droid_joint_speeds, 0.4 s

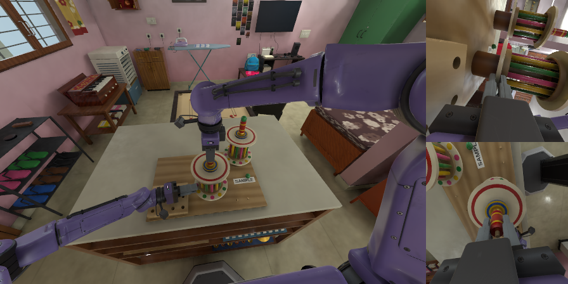R joints 155 5 38 100 0 -76 159, 452 -48 281, 0 0 -100, -100 9 0, 25. L joints 56 56 87 107 10 -32 -29, 442 26 80, 16 -98 -13, 2 -13 99, 9. Torso joints 781. Base. Camera 131 -12 661, 71 -10 -70, -14 -99 0

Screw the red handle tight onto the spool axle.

[-0.22, 0.25, 0.26, 0.00, -0.35, -0.14, -0.91, 0.58, 0.00, -0.01, 0.00, -0.01, 0.00, 0.00, 0.00, 0.94, 0.001, 0.000, 0.000, 0.000]
